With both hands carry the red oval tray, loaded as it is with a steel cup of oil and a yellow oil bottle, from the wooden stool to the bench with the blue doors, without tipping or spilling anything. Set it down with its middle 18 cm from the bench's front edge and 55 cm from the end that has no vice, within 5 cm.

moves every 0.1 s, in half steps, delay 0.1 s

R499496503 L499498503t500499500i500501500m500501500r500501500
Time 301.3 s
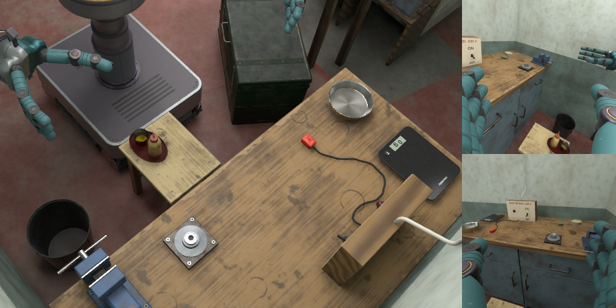C562 R422778438585507447447500415202t500381732i537616735m500616735r463616735e315666475 L545778530463507407409480535202t500620732i537383734m500383734r463383734e568670654

L496502500501502497500t500494500i500506500m500506500r500506500
L489508497501504495500t500488500i500512500m500512500r500512500
L477518493501506490500t500489500i500512500m500512500r500512500
L464532486504510484500t500491500i500511500m500511500r500511500
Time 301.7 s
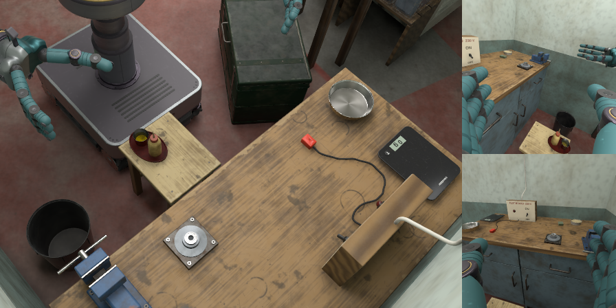C562 R422778438585508447447500415202t500381732i537616735m500616735r463616735e315665475 L543781530461509408409483538186t500609732i537395735m500395735r463395735e568671652

L452544482506514478500t500493500i500511500m500511500r500511500
L445550477508516474500t500494500i500511500m500511500r500511500
L441554474509518472500t500494500i500511500m500511500r500511500
L441552474509520472500t500493500i500511500m500511500r500511500
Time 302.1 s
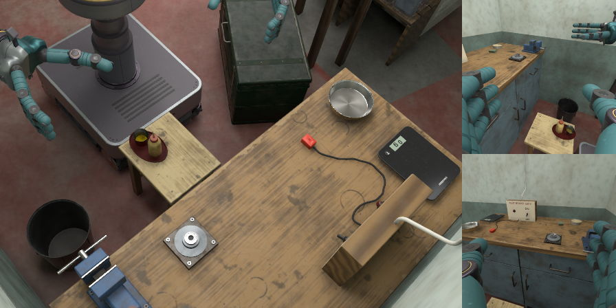C562 R422778438585508447447500415202t500381732i537616735m500616735r463616735e315665475 L531793525453520414412498548165t500601733i537408735m500408735r463408735e569673645

L442552476509522472500t500492500i500504500m500504500r500504500
L442552476509520472500t500491499i500504500m500504500r500504500
L442552476509520472500t500491499i500503500m500503500r500503500
L443550478511522471500t500500499i500502500m500502500r500502500
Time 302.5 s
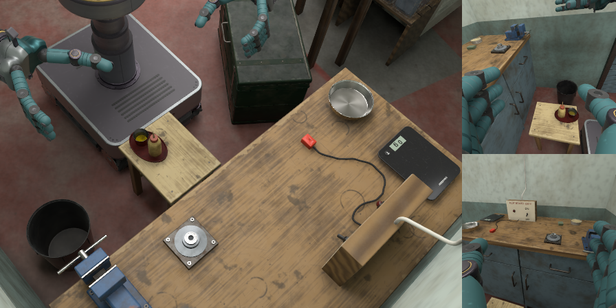C562 R422778438585508447447500415202t500381732i537616735m500616735r463616735e315665475 L518806519446533423422513561148t500591732i537415735m500415735r463415735e570676634

L445548477511522471500t500492501i500507500m500507500r500507500
L446550476509522472500t500497500i500501500m500501500r500501500
L447550477507522473500t500493500i500503500m500503500r500503500e491498424
L450548478509522472500t500499500i500498500m500498500r500498500e487496422
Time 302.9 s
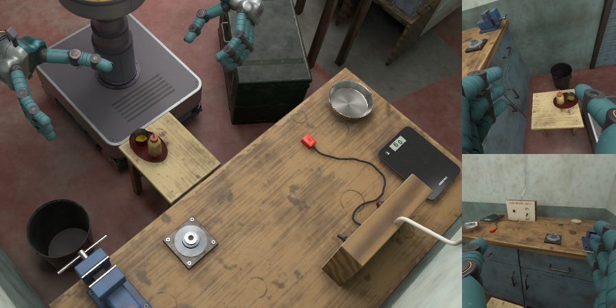C562 R421778438585508447447500415202t500381732i537616735m500616735r463616735e315665475 L506818514442548434437525574140t500586732i537419735m500419735r463419735e569676620

L447548477509522472500i500498500m500498500r500498500e485496423
L448548479509522472500t500501500
L451548480507524473500
L451548480506524471500
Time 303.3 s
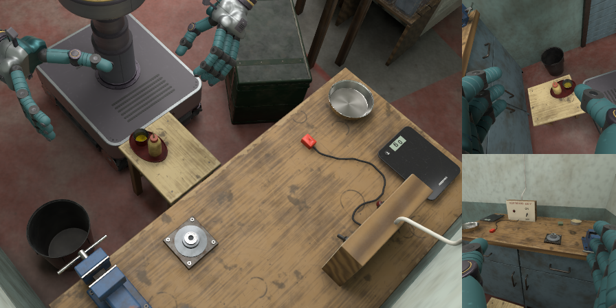C562 R421778438585508447447500415202t500381732i537616735m500616735r463616735e315665475 L495830509442562447457532584141t500586732i537417735m500417735r463417735e566677604

L453548479506522471500
L452548482507524473500
L455548482507524473500
L454548481507524473500
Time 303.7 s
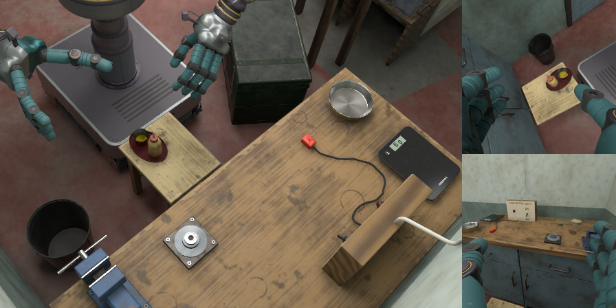C562 R421778438585508447447500415202t500381732i537616735m500616735r463616735e315665475 L485842505447575460480534592141t500586732i537417735m500417735r463417735e559679586

L457548481507524473500
L457548481507524473500
L458548483506524471500
L456548484506524471500
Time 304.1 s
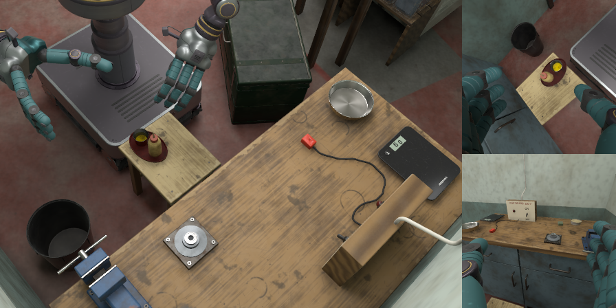C562 R421778438585508447447500415202t500381732i537616735m500616735r463616735e315665475 L476854501456586473504532595141t500586732i537417735m500417735r463417735e546680564

L459548485506524471500
L458548483507524473500
L458548483505522474500
L459546485505522474500
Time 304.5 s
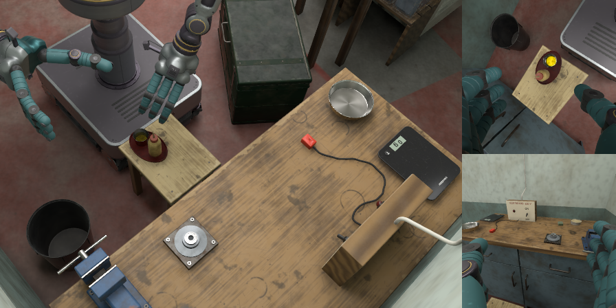C562 R421778438585508447447500415202t500381732i537616735m500616735r463616735e315665475 L468866498469593484526525593141t500586732i537417735m500417735r463417735e522680541

L462546487505522474500
L462544487505522474500
L461546488504522475500
L462546490504520475500
